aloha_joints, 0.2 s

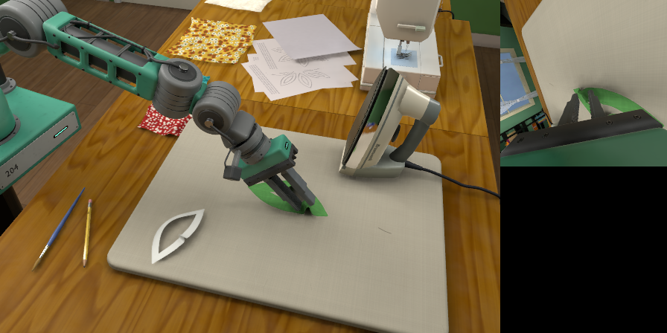R joints -4 49 8 54 -7 29 86, 847 93 45, 62 16 -77, -75 -18 -64, 22. Torso joints 501. Camera 1036 -546 730, -32 67 -67, 90 43 0
[-0.067, 0.851, 0.146, 0.947, -0.130, 0.508, 1.499, 0.20, 0.501]

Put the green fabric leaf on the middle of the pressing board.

[-0.067, 0.853, 0.146, 0.946, -0.130, 0.504, 1.497, 0.20, 0.501]
